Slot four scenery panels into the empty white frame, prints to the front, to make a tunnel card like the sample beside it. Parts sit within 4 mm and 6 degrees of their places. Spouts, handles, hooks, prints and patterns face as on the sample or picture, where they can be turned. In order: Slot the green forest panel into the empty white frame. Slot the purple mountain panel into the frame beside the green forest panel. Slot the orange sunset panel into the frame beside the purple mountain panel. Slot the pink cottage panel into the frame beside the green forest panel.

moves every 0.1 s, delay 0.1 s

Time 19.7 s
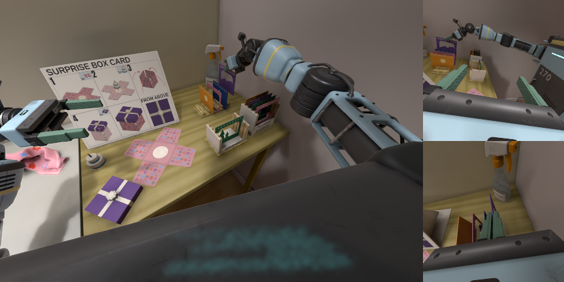C550 R520573439458560568585500553002e566543328 L431554317596507526526494404110e381596242

R497453481500488500500
R497468468500481500500
R495483457500474500500
R495494451500470501500e539505492
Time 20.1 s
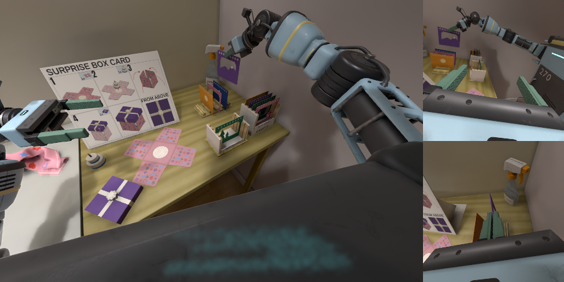C550 R519559426442560555569499573002e580538326 L431554317596507526526494404110e381596242

R494498448500469501500
R494501447499469500500
R494501447499469500500
R495501448500469500500
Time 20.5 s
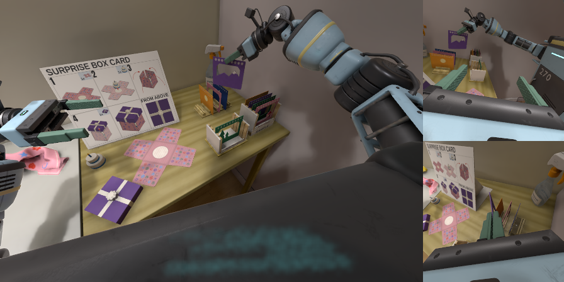C550 R516558404424560525531499595002e591541323 L431554317596507526526494404110e381596242

R497501447500469500500
R497501447499469500500
R498501447499469500500
R498501447499469501500
